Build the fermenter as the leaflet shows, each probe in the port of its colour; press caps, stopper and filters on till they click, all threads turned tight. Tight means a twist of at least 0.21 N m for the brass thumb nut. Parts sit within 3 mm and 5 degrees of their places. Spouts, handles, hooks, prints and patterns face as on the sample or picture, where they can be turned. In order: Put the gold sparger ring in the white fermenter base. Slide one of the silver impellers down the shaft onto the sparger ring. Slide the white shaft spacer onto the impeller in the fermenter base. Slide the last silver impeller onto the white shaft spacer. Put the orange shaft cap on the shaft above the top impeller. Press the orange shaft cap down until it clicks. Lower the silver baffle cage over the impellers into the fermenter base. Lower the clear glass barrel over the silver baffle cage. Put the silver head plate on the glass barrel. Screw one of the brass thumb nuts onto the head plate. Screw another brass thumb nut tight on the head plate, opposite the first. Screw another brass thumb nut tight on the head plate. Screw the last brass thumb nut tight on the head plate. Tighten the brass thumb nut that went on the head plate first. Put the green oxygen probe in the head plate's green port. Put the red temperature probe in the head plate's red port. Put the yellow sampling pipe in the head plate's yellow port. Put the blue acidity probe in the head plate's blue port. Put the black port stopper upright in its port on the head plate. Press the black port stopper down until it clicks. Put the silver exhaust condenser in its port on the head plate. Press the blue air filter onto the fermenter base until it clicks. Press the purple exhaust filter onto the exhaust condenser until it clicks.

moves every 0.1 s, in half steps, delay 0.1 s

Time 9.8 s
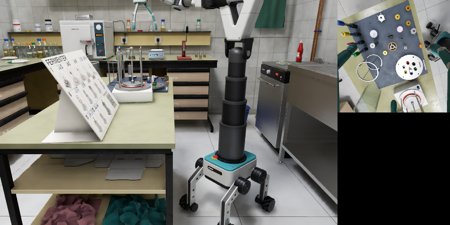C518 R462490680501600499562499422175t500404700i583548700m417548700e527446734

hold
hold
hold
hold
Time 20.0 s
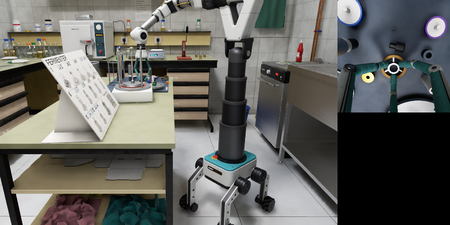C518 R460575680500600500585500447024t500482700i516509700m484509699e516450727

Rt500507497i493496497m506497498
Rt500512495i486492494m513493495
Rt500516495i481489493m518489493
hold
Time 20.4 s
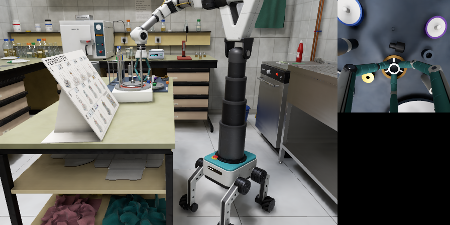C518 R460575680500600500585500447021t500484699i515509699m485509699e516450727

Rt500513496
Rt500513496
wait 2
R503484497
R501466493
R501436479500498500500
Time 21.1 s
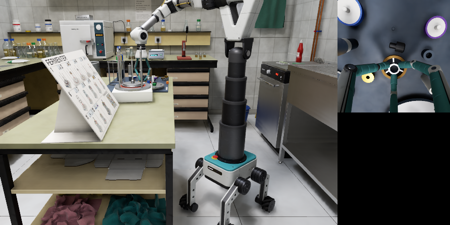C518 R460575680500600501585500447020t500484699i514509699m485509699e516450727

R502410460e516498513
R502388438e511500505
R503376417500498500500e497504497
R501374398
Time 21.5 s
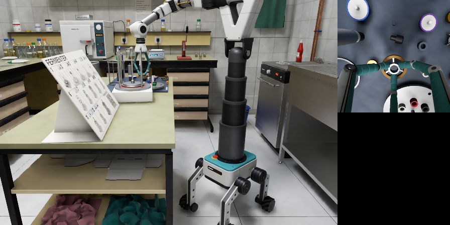C518 R460563675500600500585501448020t500484699i514509699m485509699e519449729

R501378387501496499500
R500384380
R501388376501496499500
R501392373
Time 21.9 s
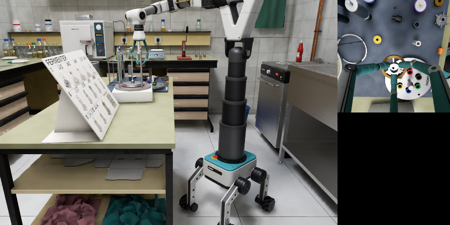C518 R459544658500600501586501449020t500484699i514509699m485509699e513450726

R501394370500496500500
R501398367
R501400364500496500500
R502404363500496500500
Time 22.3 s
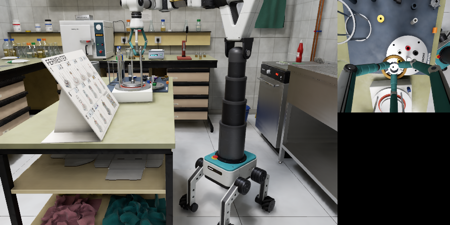C518 R459527637500600501587501451020t500484699i514509699m485509699e500450715

R501408361
R501414359500496500500
R501422356500496500500i483489493m518489492e432472378
R502438349500496500500e436468368
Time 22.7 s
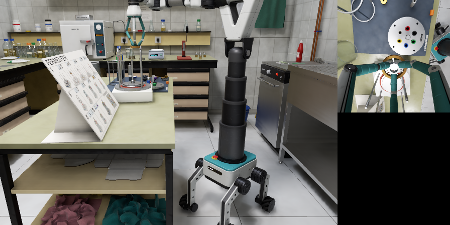C518 R458512615500600501588501453020t500484699i514509699m485509699e486449697

R502458346500496500500
R502500351
R501544367499496501500
R503584402
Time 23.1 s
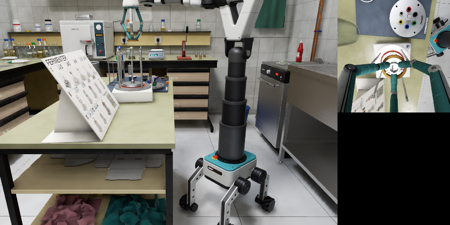C518 R458504590501600502589500455020t500484699i515509699m486509699e476444675

R503602439
R504592470i482490493m516489493
R501566490499500501500
R503536497
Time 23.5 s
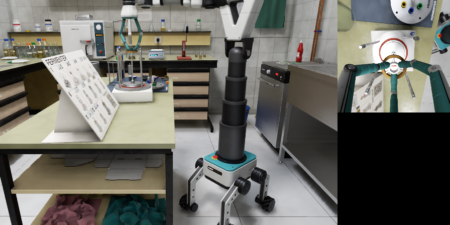C518 R457519577500600502590501456020t500484699i515509699m486509699e473449664

hold
hold
hold
hold
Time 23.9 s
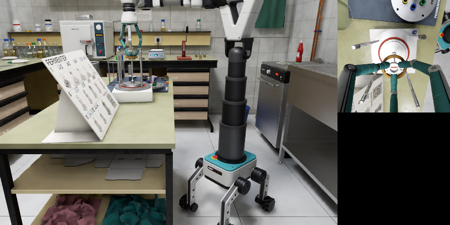C518 R457524577500600501590501456020t500484699i515509699m486509699e473451663

R503506500501500499500
R501514501
R501522501
R503526500
R504538501
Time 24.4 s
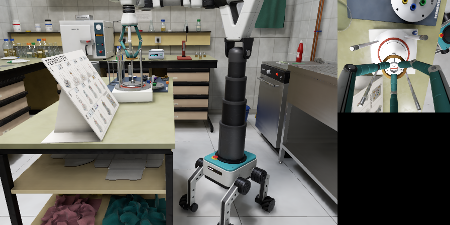C518 R457526577501600502590500456020t500484699i515509699m486509699e473452663

R506552500
R504572501
R503584500e501530496
R503588500t500512497m516488493e501532493
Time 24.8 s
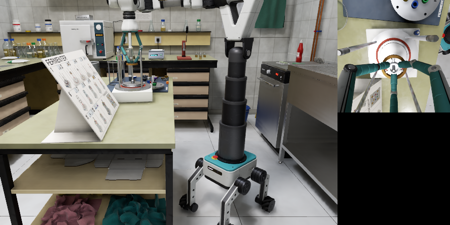C518 R457534577501600502590500456020t500484699i515509699m486509699e473455663

R503586500e501530493
R503572500
R503554500
R503538500
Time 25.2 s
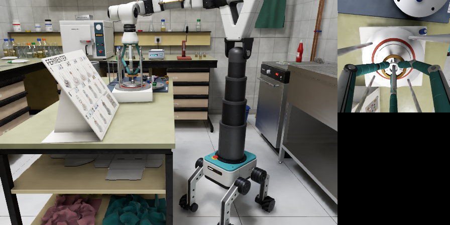C518 R457549577501600502590500456020t500483699i514508699m485508699e473460662

R503530500
R503524500
R504520499
R504512499
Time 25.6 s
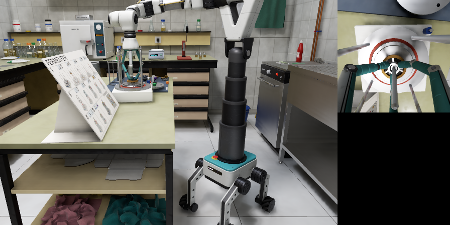C518 R457555577501600502590500456020t500483699i514508699m485508699e473463661

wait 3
Rt500507498i491495497m509495497
R503496500t500499500i500500501m500500501
R503494500i501500500m499500500
Rt500498500i501501500m499500500
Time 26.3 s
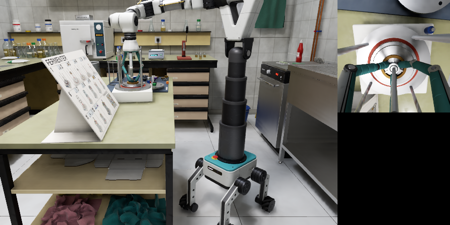C518 R457557577501600502590500456022t500483699i515509699m485508699e473463661

R503492500t500498500i501501499m498501499
R503492500t500497500i502501500
Rt500493500i506503500m494504500
Rm495503501
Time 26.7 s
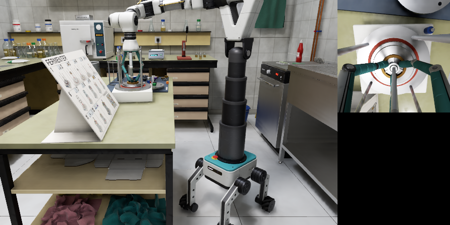C518 R457556577501600502590500456027t500480700i517510699m483509699e473463661

Rt500496500
Rt500498500m498502501
hold
Rm497502501
hold
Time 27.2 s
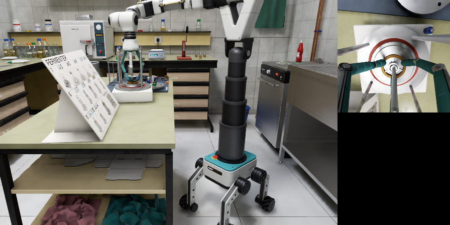C518 R457556577501600502590500456038t500474699i522513699m479512699e473463661

hold
R503484500m497502501
R503466500
R503432500
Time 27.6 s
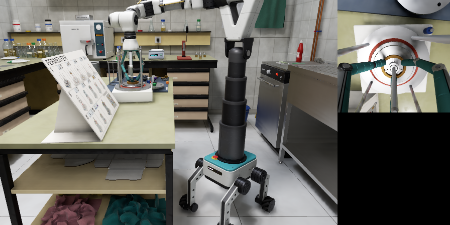C518 R457555577501600502590500456039t500474699i522513699m477513700e473463661

R503402500m501499499
R503380500
R504368499
R503364500
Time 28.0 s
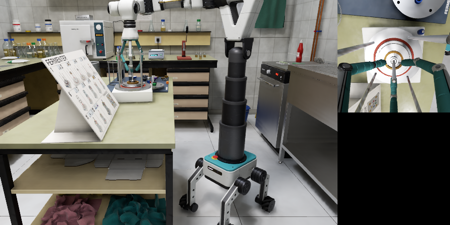C518 R457540577500600501590500456039t500474699i522513699m478513699e473458663

R504362501t500503500i498499500m502499500e499444504
R506358508503496500500t500508500i496498500m507496500
R513360524503490500500t500505500m508495500
R526382562501476499500t500505500i496498500m504498500
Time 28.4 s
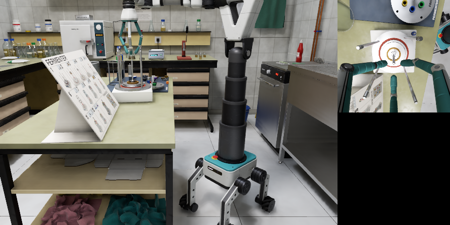C518 R457518578500600502590501457030t500479699i520511699m482511699e473450664

R541418604500462500500t500504500i496498500m503498500
R553462638499452499500i496498500
R560496653499446499500t500503499i496498499m505497499
R562522655501444499500t500507498i491494497m510494497
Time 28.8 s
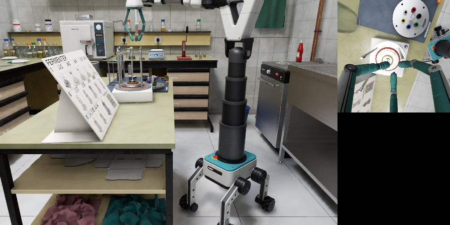C518 R463505594500600501597501476020t500484699i515509699m486508699e476445677

R562538652501442499500t500500501i499499500m500500501
R560548650501444499500t500498501
R560554650501444499500m494504502
R560558648500446500500
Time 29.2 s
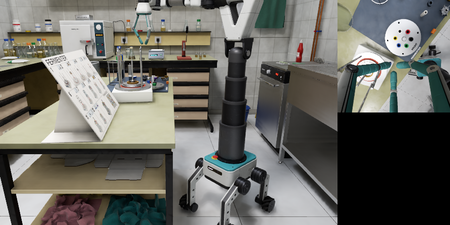C518 R473512619500600501600500508017t500484700i513507699m488507700e488448701

R560562648500446500500
R560566645499446499500e652502625
R557568645501446499500e661502615
R557570642500446500500e670502598
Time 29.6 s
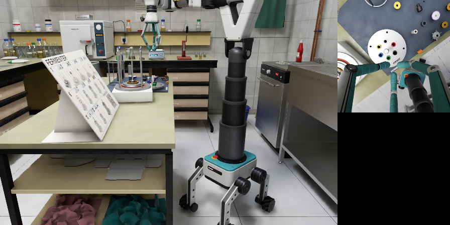C518 R482522643499600501593500537019t500484699i513508699m486508700e510449723

R556574641500448500500
R556580638500448500500
R554584636500450500500
R551592631500450500500e648484535
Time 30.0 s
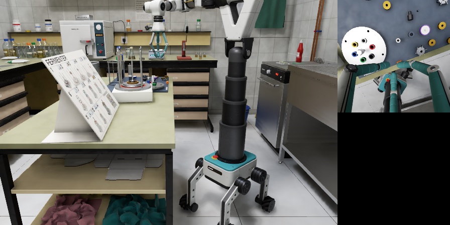C518 R491535666499600500578500562019t500484699i513508699m486508700e537449737

R548598622500454500500e622488521
R543606605500460500500e591494513
R532606584500468500500e552496506
R522590555500478500500e518504501
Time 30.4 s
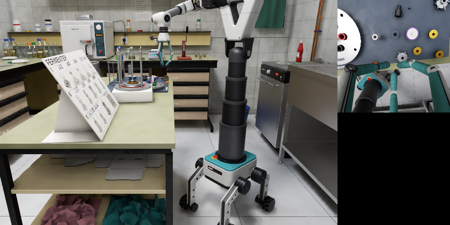C518 R498551685500600499560501580019t500484699i513508699m486508700e558446742

R512566528e500510500
R504536510
R503516500
R501504499501500501500
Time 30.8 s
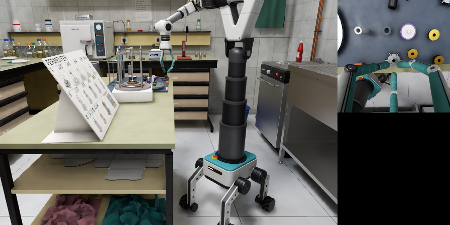C518 R500562691500600499554501584019t500484699i513508699m486508700e561447742

hold
hold
hold
R499510496
R499524496
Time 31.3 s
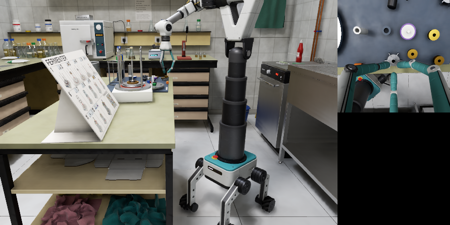C518 R501563691499600500554501584019t500484699i513508699m486508700e561447742

R497544494
R496554496e465522496
R497550497e467522496
R499538499e477520497
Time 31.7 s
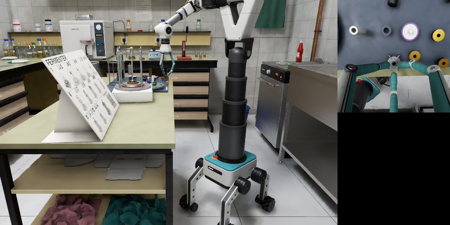C518 R500568691499600500554501584019t500484699i513508699m486508700e557449742

R501522499
hold
hold
hold
